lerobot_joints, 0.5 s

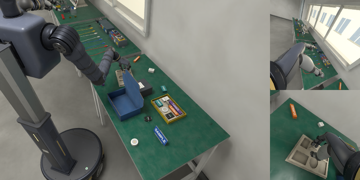R joints 17 12 -14 79 -20 -80 71, 560 -310 858, 0 0 -100, 54 -84 0, 21, tips 15 29 124, 24 65 125, 6 64 125, -10 40 66, -21 39 59. L joints 54 48 -41 143 22 -93 124, 513 150 1319, 64 -58 -50, -72 -69 -11, 96, tips 15 12 123, 23 -106 124, 6 -106 125, -10 -40 67, -21 -39 60. Torso joints 858. Base. Camera -530 -760 1753, 68 22 -69, 32 -95 1
{"right_j1.pos": 17.5, "right_j2.pos": 11.6, "right_j3.pos": -14.2, "right_j4.pos": 78.7, "right_j5.pos": -19.6, "right_j6.pos": -80.0, "right_j7.pos": 70.7, "right_grip.pos": 22, "right_thumb_x.pos": 15.5, "right_thumb_y.pos": 28.8, "right_thumb_z.pos": 124.5, "right_index_x.pos": 23.6, "right_index_y.pos": 64.8, "right_index_z.pos": 125.4, "right_middle_x.pos": 6.4, "right_middle_y.pos": 64.4, "right_middle_z.pos": 125.4, "right_ring_x.pos": -9.7, "right_ring_y.pos": 40.1, "right_ring_z.pos": 65.8, "right_little_x.pos": -21.2, "right_little_y.pos": 39.0, "right_little_z.pos": 59.1, "left_j1.pos": 54.2, "left_j2.pos": 48.0, "left_j3.pos": -41.1, "left_j4.pos": 142.6, "left_j5.pos": 22.4, "left_j6.pos": -93.3, "left_j7.pos": 124.1, "left_grip.pos": 100, "left_thumb_x.pos": 15.1, "left_thumb_y.pos": 12.3, "left_thumb_z.pos": 123.0, "left_index_x.pos": 23.2, "left_index_y.pos": -105.5, "left_index_z.pos": 124.3, "left_middle_x.pos": 5.9, "left_middle_y.pos": -106.1, "left_middle_z.pos": 125.3, "left_ring_x.pos": -9.8, "left_ring_y.pos": -40.3, "left_ring_z.pos": 66.5, "left_little_x.pos": -21.5, "left_little_y.pos": -39.3, "left_little_z.pos": 60.1, "t1.pos": 857.8, "forward.pos": 0.0, "left.pos": 0.0, "turn_left.pos": 0.0}

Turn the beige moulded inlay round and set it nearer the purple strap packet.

{"right_j1.pos": 17.9, "right_j2.pos": 12.4, "right_j3.pos": -16.5, "right_j4.pos": 75.0, "right_j5.pos": -18.8, "right_j6.pos": -77.5, "right_j7.pos": 73.5, "right_grip.pos": 22, "right_thumb_x.pos": 15.3, "right_thumb_y.pos": 28.9, "right_thumb_z.pos": 124.5, "right_index_x.pos": 23.8, "right_index_y.pos": 64.8, "right_index_z.pos": 125.8, "right_middle_x.pos": 6.5, "right_middle_y.pos": 64.4, "right_middle_z.pos": 125.5, "right_ring_x.pos": -9.9, "right_ring_y.pos": 41.0, "right_ring_z.pos": 66.3, "right_little_x.pos": -21.0, "right_little_y.pos": 39.1, "right_little_z.pos": 59.1, "left_j1.pos": 54.2, "left_j2.pos": 48.0, "left_j3.pos": -41.2, "left_j4.pos": 142.6, "left_j5.pos": 22.4, "left_j6.pos": -93.2, "left_j7.pos": 124.1, "left_grip.pos": 100, "left_thumb_x.pos": 15.0, "left_thumb_y.pos": 11.9, "left_thumb_z.pos": 123.1, "left_index_x.pos": 22.6, "left_index_y.pos": -105.6, "left_index_z.pos": 124.3, "left_middle_x.pos": 5.5, "left_middle_y.pos": -106.2, "left_middle_z.pos": 125.3, "left_ring_x.pos": -10.0, "left_ring_y.pos": -40.1, "left_ring_z.pos": 66.7, "left_little_x.pos": -21.3, "left_little_y.pos": -39.4, "left_little_z.pos": 60.1, "t1.pos": 858.1, "forward.pos": 0.0, "left.pos": 0.0, "turn_left.pos": 0.0}
